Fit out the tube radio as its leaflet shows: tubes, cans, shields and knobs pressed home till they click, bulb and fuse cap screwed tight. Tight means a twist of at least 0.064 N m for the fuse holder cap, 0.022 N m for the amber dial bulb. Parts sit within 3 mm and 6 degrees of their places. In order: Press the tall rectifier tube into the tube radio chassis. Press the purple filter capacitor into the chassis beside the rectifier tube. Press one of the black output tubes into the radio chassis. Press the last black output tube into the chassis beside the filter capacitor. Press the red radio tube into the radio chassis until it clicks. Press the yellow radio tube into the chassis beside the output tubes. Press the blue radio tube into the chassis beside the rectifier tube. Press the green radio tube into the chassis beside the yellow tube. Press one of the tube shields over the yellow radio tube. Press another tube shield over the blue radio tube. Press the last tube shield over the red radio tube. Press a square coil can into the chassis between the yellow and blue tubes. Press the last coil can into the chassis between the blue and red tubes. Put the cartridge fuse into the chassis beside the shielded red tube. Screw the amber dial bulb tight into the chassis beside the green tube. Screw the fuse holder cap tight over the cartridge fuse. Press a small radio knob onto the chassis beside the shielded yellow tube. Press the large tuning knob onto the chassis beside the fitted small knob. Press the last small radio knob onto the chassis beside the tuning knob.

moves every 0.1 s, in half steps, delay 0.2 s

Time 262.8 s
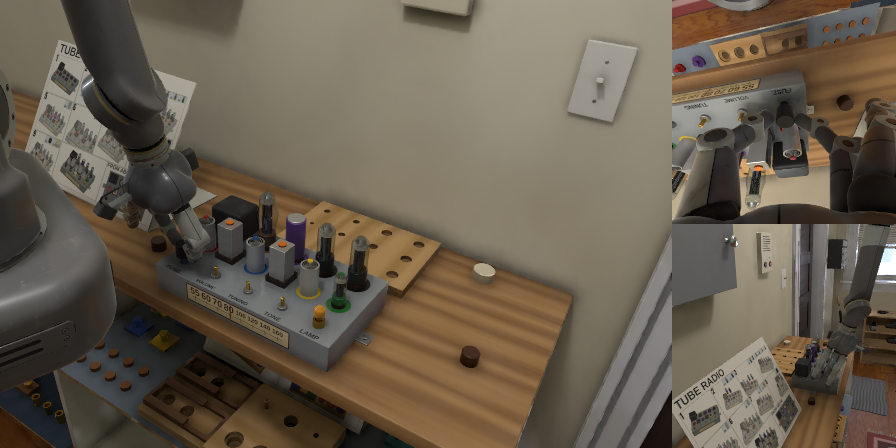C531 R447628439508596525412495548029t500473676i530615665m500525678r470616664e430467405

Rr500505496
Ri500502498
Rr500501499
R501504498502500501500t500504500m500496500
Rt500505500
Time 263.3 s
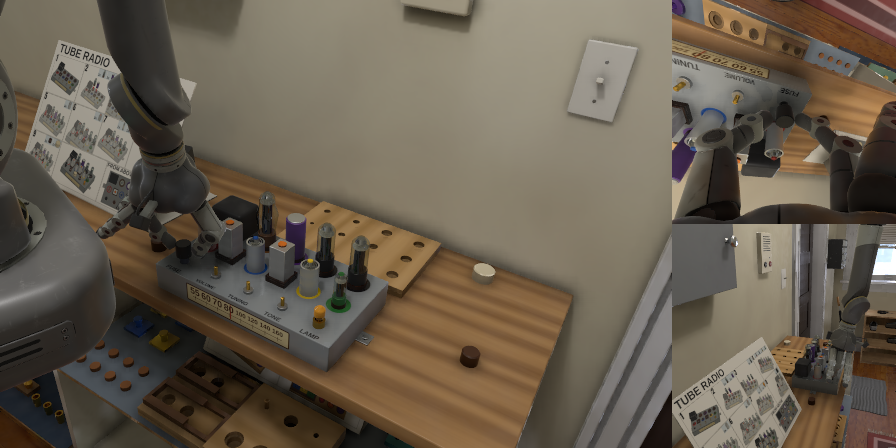C531 R447628439502597526404495527030t500472676i530623658m500525678r470625657e438466404

Rm500496500
R500502500500504500500t500505500m500501500
R500502500500514500500t500501500m500499500
R500502500500538500500t500504498i500501499m500492497r500503497
R498502501498558499500t500507497i500498502m500484495r500499501
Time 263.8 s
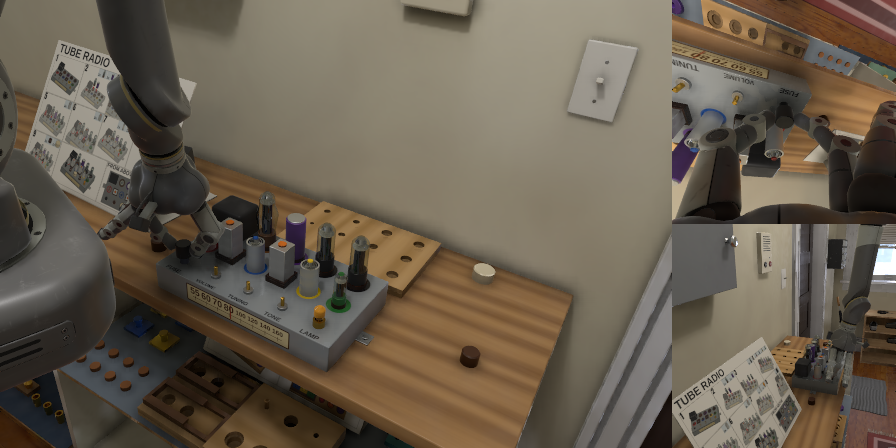C531 R447628439502596527404494529024t500477676i530622660m500524678r470620661e436466404

R496502501498566499500t500510496i500494505m500481493r500495504
R498502501501568498500i500492507m500483494r500493505
R499502502501568498500t500511496i500491507r500492506
R498502499500568500500i500492505r500492505
R498502499500568500500i500495503r500492505
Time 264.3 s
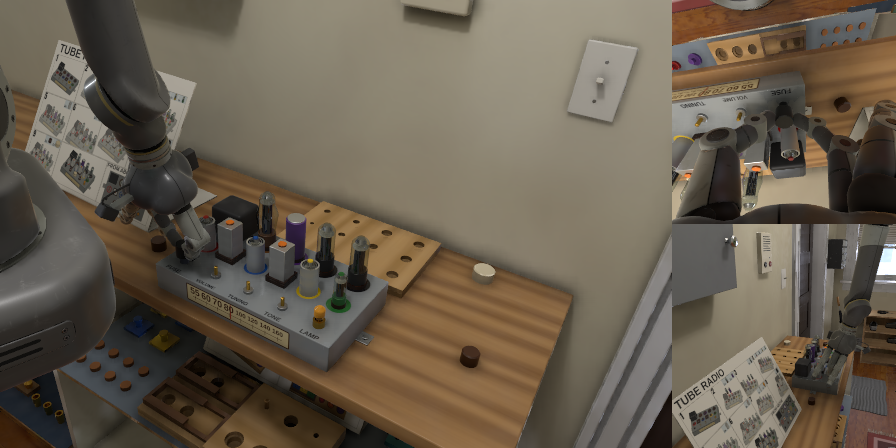C531 R447629440516596521435494576020t500477675i530615665m500521677r470614666e419468406

R499502502499564498500
R498502501499540498500i500494504r500493504
R496502499500516500500i500493504r500494503
hold
Rr500496502
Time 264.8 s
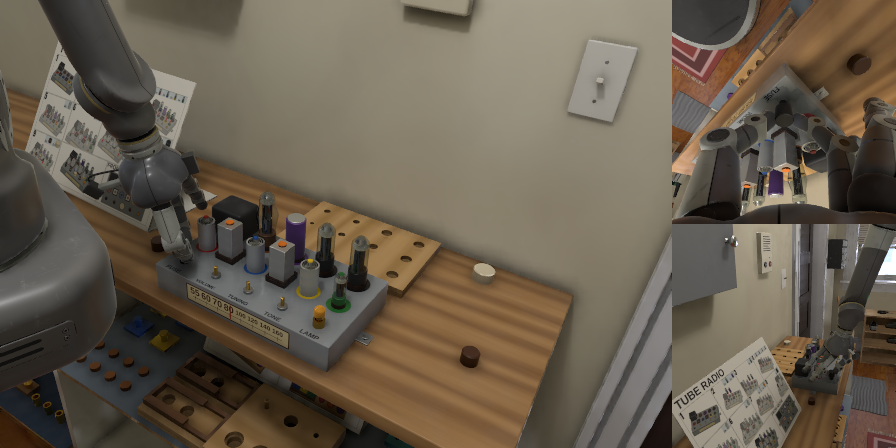C531 R448629440524597510482494598019t500478675i530605672m500520677r470602673e406472406

Ri500497501r500495502
Ri500497502
Ri500496502m500485495
hold
Rt500508497i500499500m500489496r500499500
R498502499t500503499i500501499m500496499r500500501
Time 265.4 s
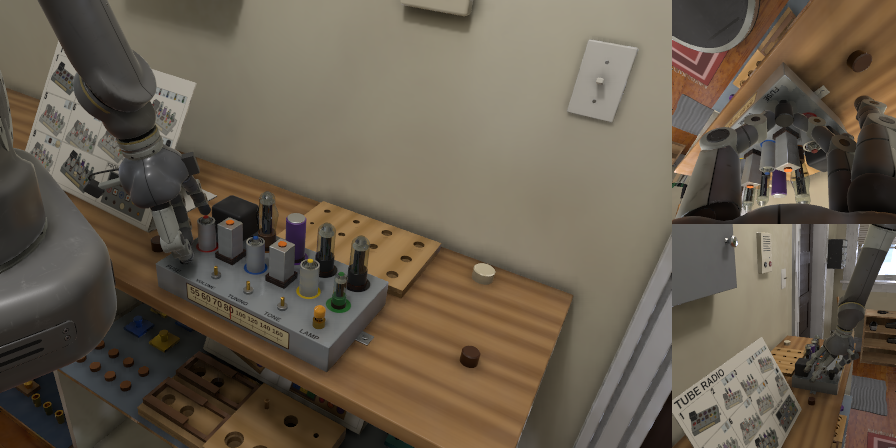C531 R448629440524597510482494598019t500478675i530597676m500520677r470595676e406472406

R502502501t500499500i500503499m500501500r500501500
Rt500498500i500502499m500502500
Rt500496500m500503500
Rt500495500m500504500
R500500500t500493500i500512493m500506500r500514492
R500486500i500516490r500517490
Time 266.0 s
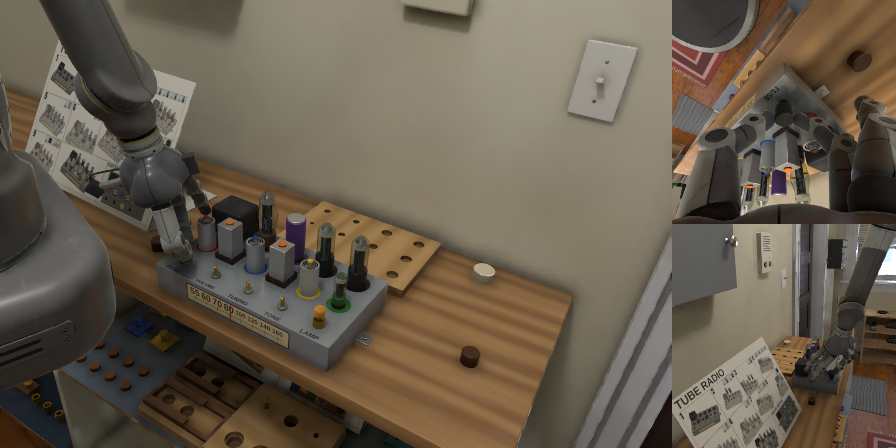C531 R448629440524597510482494598026t500474675i530599674m500524678r470596676e406471406

R504468499i500516490m500504500r500518489
R515452500500504500500i500514489r500516489
R531444500499506502500i500511491r500512490
R559448497499508504500r500509493
R584454489498510506500i500505496
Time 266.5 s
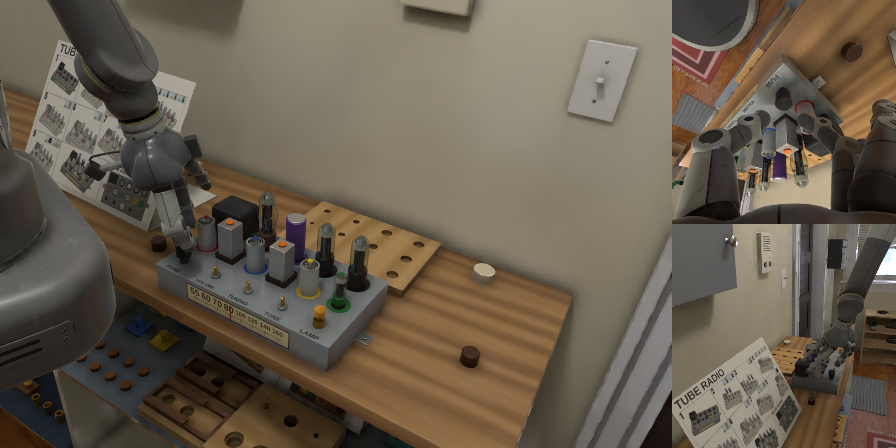C531 R452617440523597510484494599037t500469675i530621660m500529678r470621660e408464399

R592460479498508506500
R595464469498504506500r500504496
R595472461499500504500r500503497
R597480459499498504500e566480468
R595488459498498506500r500504496e563488473
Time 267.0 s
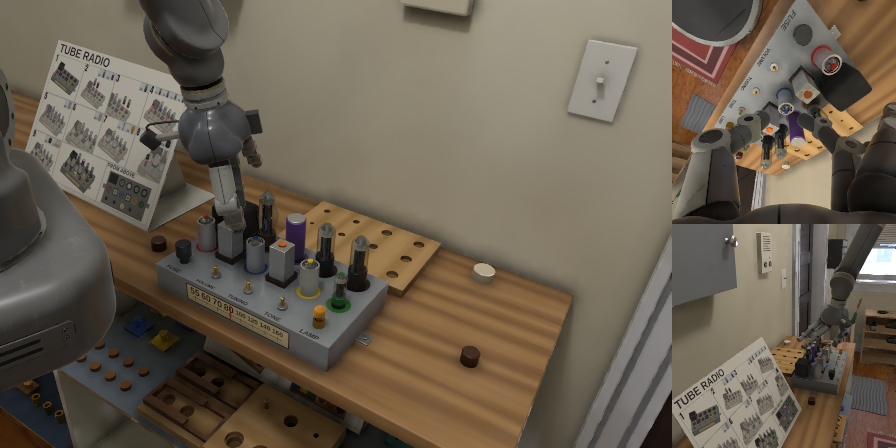C531 R476607433519598508489494599037t500469675i530625657m500529678r470622659e429456390

R593494460498496506500
R591498462499496504500
R591500462499498504500
R593506462498498506500
R598512464500498506500
